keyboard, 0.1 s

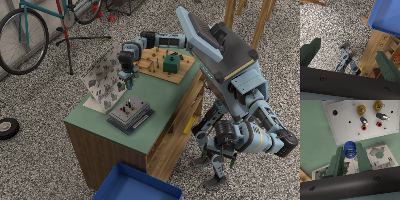R -164 1184 1326, 0 100 0, -65 0 -76, 24. L 264 1142 755, 0 100 0, -91 0 41, 110. Base. Camera 1399, -3 70 71, 100 4 0

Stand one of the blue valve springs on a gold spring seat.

R> a4 f1 s22 x11
